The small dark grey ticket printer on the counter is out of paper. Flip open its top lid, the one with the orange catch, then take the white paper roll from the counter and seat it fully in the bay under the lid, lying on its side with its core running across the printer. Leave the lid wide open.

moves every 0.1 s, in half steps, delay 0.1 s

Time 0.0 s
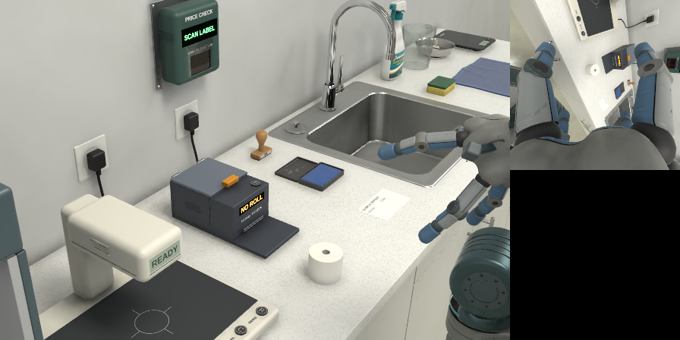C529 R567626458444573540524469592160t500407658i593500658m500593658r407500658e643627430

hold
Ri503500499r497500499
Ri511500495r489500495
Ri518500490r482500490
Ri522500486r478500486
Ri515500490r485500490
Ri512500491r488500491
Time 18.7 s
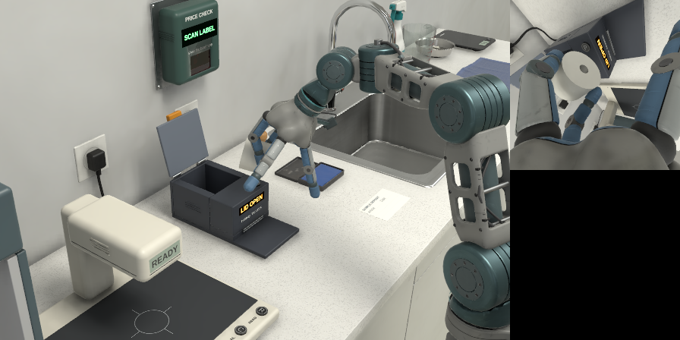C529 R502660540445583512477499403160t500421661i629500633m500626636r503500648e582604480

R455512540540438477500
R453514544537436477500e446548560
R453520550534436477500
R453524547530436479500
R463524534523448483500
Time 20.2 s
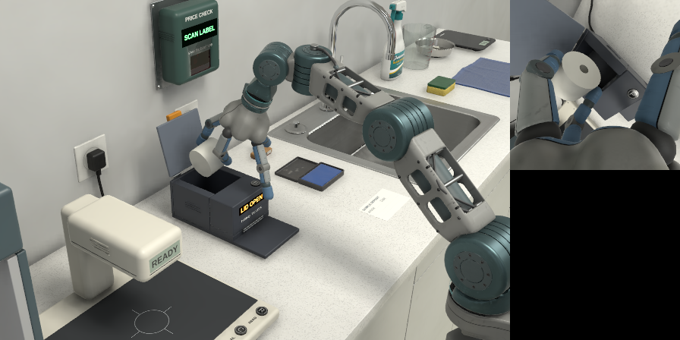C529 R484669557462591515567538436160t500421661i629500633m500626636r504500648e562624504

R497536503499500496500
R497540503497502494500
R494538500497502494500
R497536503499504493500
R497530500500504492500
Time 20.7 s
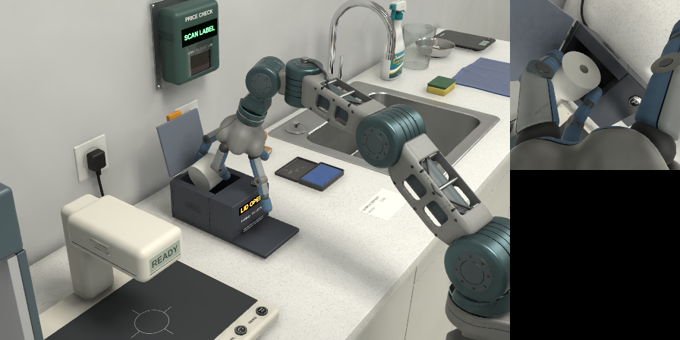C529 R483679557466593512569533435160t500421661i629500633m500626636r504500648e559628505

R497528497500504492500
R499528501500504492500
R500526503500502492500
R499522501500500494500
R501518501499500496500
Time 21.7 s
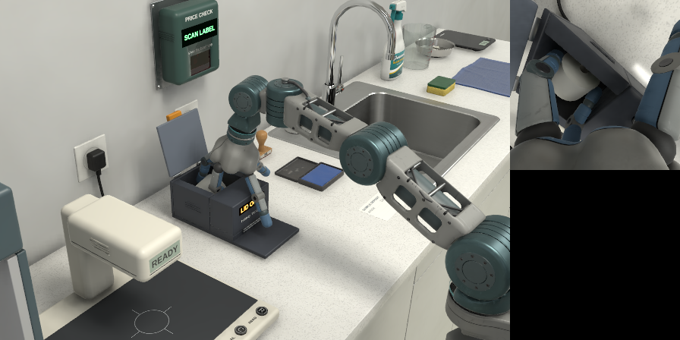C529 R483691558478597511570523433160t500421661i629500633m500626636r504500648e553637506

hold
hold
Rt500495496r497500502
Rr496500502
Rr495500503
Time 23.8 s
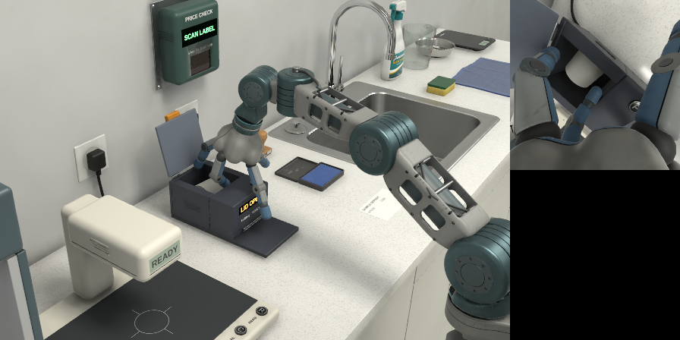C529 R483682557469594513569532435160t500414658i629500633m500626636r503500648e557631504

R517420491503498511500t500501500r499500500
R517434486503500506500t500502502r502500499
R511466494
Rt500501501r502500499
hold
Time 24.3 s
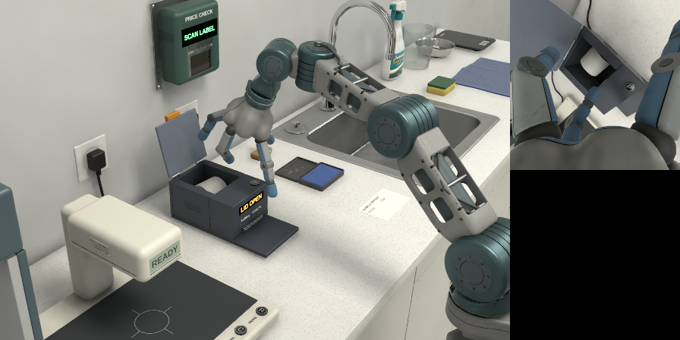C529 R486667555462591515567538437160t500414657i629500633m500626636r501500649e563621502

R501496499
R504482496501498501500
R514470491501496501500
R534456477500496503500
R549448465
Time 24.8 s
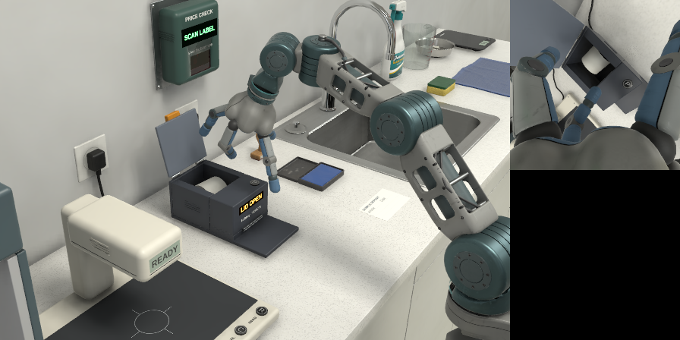C529 R488662554462591515568539438160t500415657i629500633m500626636r502500649e565620502

R556450457501500501500
R555462462
R542476469
R530486482
R514494491
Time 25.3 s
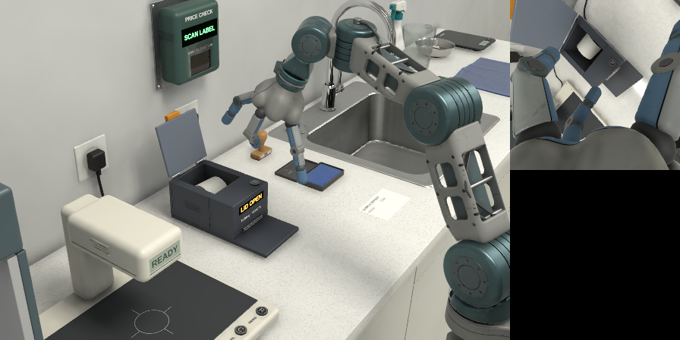C529 R500652544460590516568541438160t500415657i629500633m500626636r502500649e575608488

R504498496
hold
hold
hold
hold
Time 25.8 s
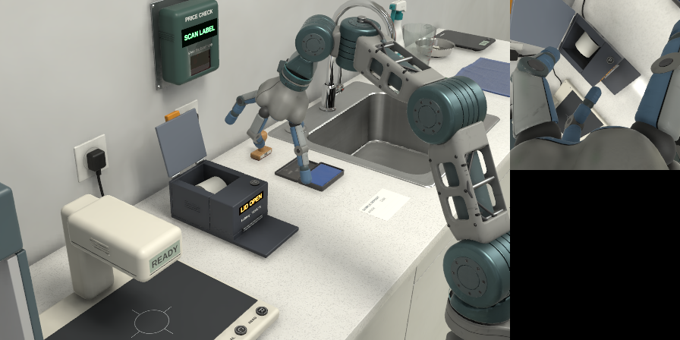C529 R502651544461591516568540438160t500415657i629500633m500626636r502500649e576607487

hold
hold
hold
hold
hold
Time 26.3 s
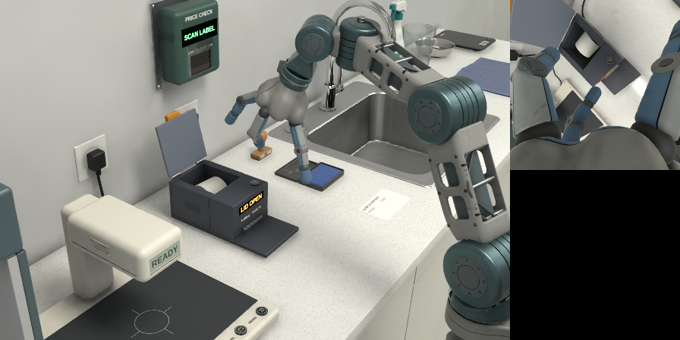C529 R502651544461591516568540438160t500415657i629500633m500626636r502500649e576607487

done
